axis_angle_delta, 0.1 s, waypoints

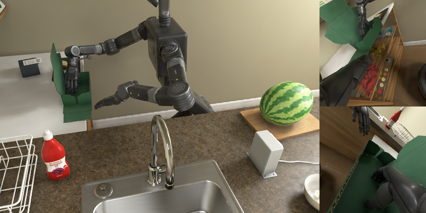R 541 -56 857, 1 0 -100, 18 98 0, 61, tips 14 8 124, 21 86 125, 3 83 125, -12 85 122, -27 87 109. L 344 240 859, 0 -4 -100, -74 67 -3, 30, tips 56 -104 75, 26 -143 97, 5 -153 102, -18 -145 97, -40 -123 85. Base. Camera 397 1416 1740, -20 -78 -59, -97 24 2

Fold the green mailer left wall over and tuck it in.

right position: -0.2 -0.3 -1.5; rotation: -0.83 0.55 0.06 1.5; gripper: 5.9; thumb: 0.1 0.2 0.0; index: 0.0 -0.2 0.0; middle: 0.0 0.0 0.1; ring: 0.0 0.0 0.0; little: -0.1 0.0 0.0
left position: -0.1 -3.3 -5.9; rotation: -0.62 -0.08 0.78 14.8; gripper: 3.0; thumb: 0.1 0.0 0.0; middle: 0.0 0.0 0.0; ring: -0.1 0.0 0.0; little: 0.0 0.0 0.0
base: 0.0 0.0 0.0
